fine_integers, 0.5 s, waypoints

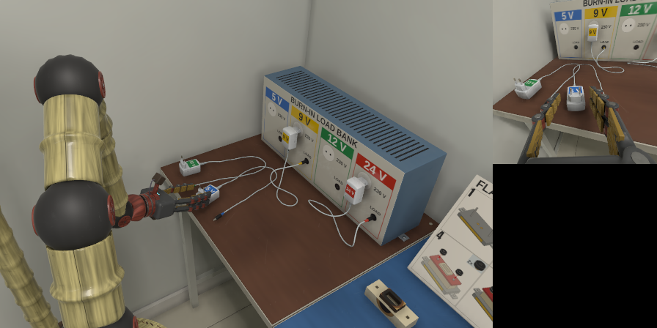R 478 366 52, 93 8 -37, 8 -100 -1, 64. Base. Camera -22 -417 883, 53 59 -62, 75 -66 1
47789,36562,5245,-25517,-1005,-17344,6375,0,0,0

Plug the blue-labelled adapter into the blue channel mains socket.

50150,36571,3291,-25427,-1227,-17388,2975,-2,-1,1
